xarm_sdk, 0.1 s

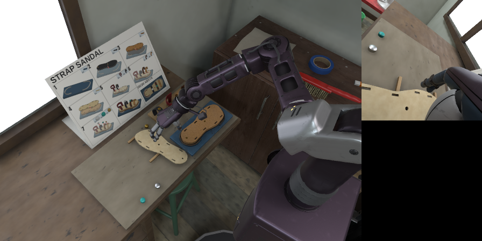R 465 -178 84, 2 4 -100, 51 86 5, 81, tips 12 -11 103, 20 88 105, 5 89 105, -8 34 55, -18 33 50. Base. Camera 137 290 960, 30 -50 -81, -84 -54 3
arm.set_servo_cartesian([465.1, -178.4, 83.9, 177.3, -0.1, 149.1])
arm.set_gripper_position(850)
arm.move_thumb(12.4, -10.8, 103.1)
arm.move_index(19.8, 88.1, 104.7)
arm.move_middle(5.1, 89.4, 105.1)
arm.move_ring(-8.3, 33.5, 55.1)
arm.move_little(-17.7, 32.7, 49.7)
base.move(0.0, 0.0, 0.0)

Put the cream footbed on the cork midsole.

arm.set_servo_cartesian([471.8, -168.1, 74.3, 176.1, -0.2, 159.1])
arm.move_thumb(12.4, -11.0, 103.4)
arm.move_index(19.8, 89.3, 104.6)
arm.move_middle(5.0, 89.3, 105.9)
arm.move_ring(-8.3, 33.5, 55.2)
arm.move_little(-17.5, 32.7, 49.8)
